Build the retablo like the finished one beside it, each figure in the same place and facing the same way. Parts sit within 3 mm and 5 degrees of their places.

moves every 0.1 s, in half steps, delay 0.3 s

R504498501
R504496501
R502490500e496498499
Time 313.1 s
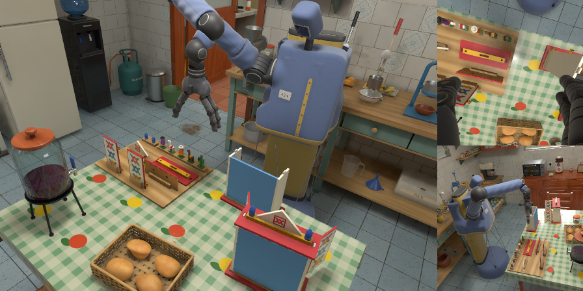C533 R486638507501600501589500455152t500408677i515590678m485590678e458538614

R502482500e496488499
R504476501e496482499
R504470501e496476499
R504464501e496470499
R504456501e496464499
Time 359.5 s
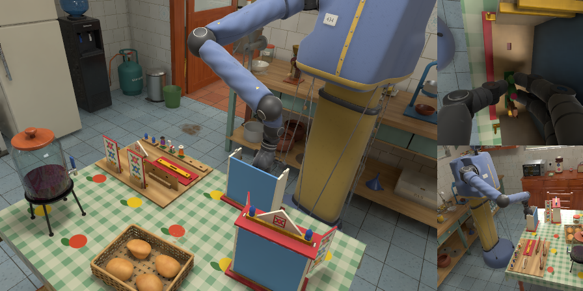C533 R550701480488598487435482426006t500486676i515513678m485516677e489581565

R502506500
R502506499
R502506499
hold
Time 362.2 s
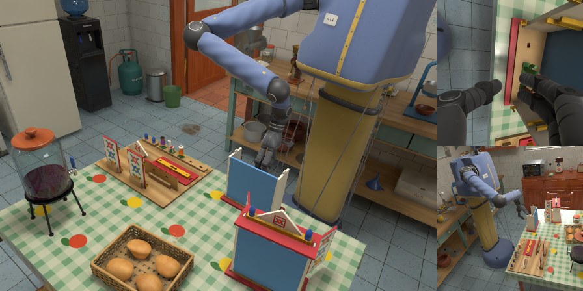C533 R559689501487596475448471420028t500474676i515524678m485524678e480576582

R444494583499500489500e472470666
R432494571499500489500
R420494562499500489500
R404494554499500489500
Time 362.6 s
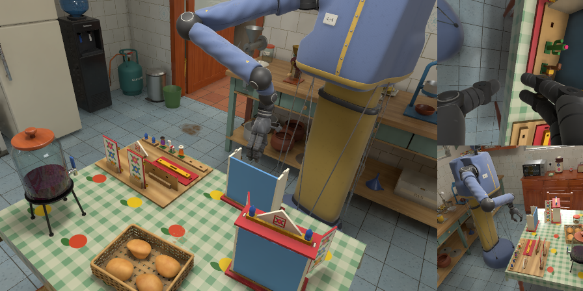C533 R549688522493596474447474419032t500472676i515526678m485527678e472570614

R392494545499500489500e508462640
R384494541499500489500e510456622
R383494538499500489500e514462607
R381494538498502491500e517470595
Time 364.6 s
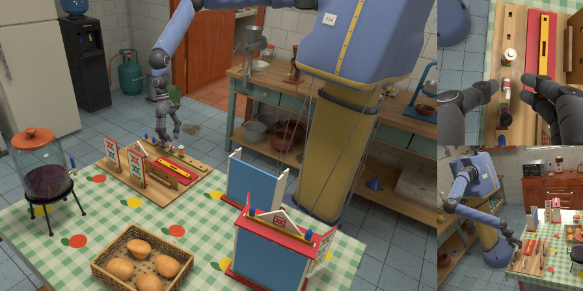C533 R454692558522592469441487420032t500472676i515526678m485527678e475553671

hold
hold
R502496499
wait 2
R504498499
R504504499
R502514500
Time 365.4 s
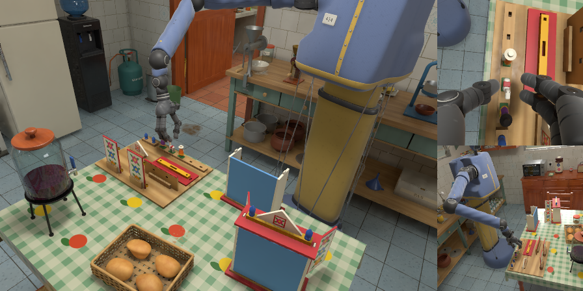C533 R454692558522592469441487420032t500472676i515526678m485527678e475553671

R502530500
R502540500
R502542500
R502536500t500504500i500496500m500496500
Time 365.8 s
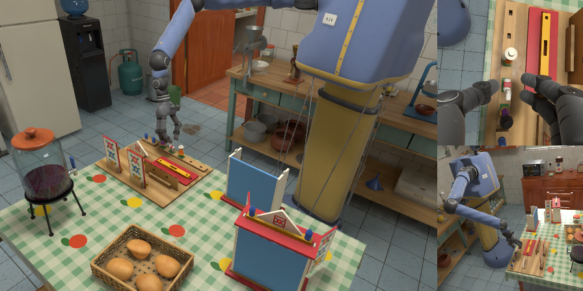C533 R454695558522592469441487420032t500472676i515526678m485527678e474555669

R502524499
R502516500t500501500i500499500m500499500
R504506501t500504499i500497499m500497499
Rt500501500i500499500m500499500
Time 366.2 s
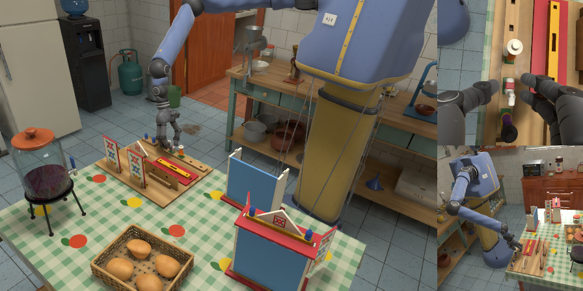C533 R454703558522592469441488420029t500473676i515525678m485525678e474559667

Rt500506498i500495499m500495499
Rt500501501i500498501m500498501
Rt500503501i500496501m500496501
Ri500497501m500497501
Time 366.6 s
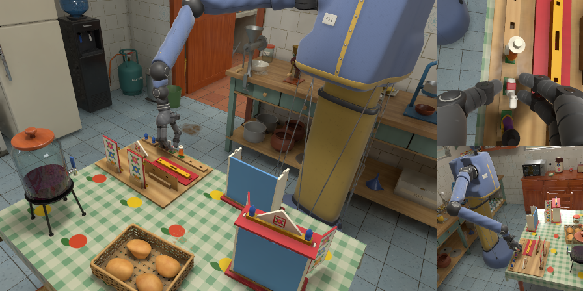C533 R454705558522592469441487420024t500477676i515522678m485523677e475560667

Rt500504500i500495500m500495500
Rt500505500i500494500m500494500
Rt500505500i500494500m500494500
Rt500499500i500498500m500494500
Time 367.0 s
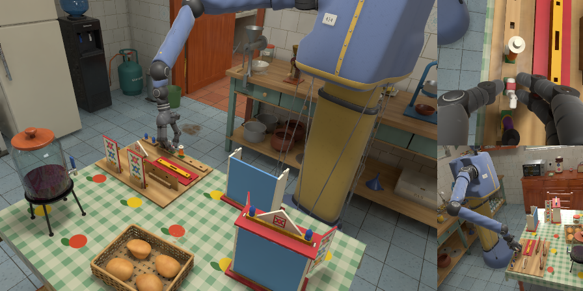C533 R454705558522592469441487420016t500480677i515518678m485518678e475560667

Rt500504498i500497498m500497498
Rt500509496i500494497m500494497
Rt500514494i500492496m500493496
Rt500512495
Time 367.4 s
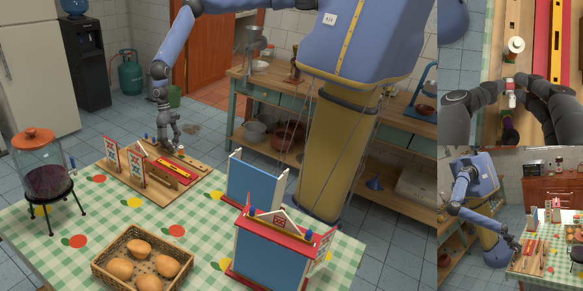C533 R454705558522592469441487420012t500481677i515515679m485515679e475560667

Ri500491497m500492497
Rt500511496
hold
hold
R502486499
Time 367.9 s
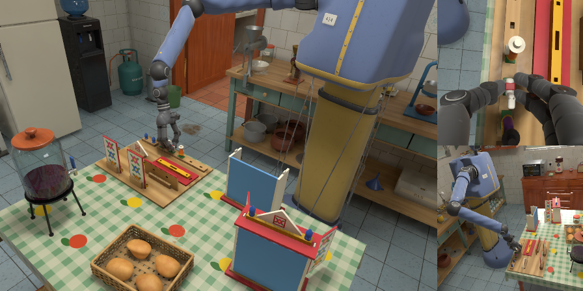C533 R454705558522592469441487420009t500483676i515514678m485515678e475560667

R502472499
R502454500e499478510
R504436499e499470512
R514410495e502460523
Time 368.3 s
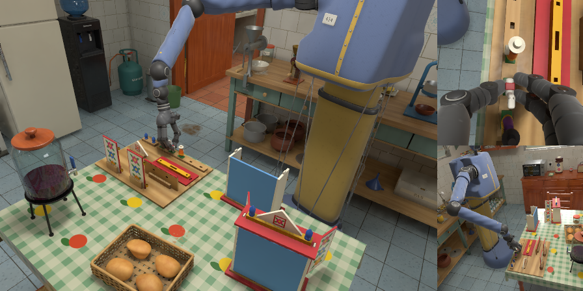C533 R454704558522592469441487420009t500483676i515514678m485515678e475560667

R529396491500498500500e505456530
R567418480498496500500e504472524
R603450467498494500500
R623480461498492500500
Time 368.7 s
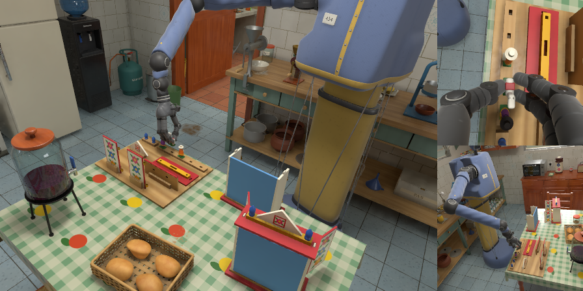C533 R455688558521593469441487420009t500483676i515514678m485515678e475551673

R628492458498492500500
R630498459498492500500e496514484
R630498459498492501500e493514478
R630496461498492501500e492516473
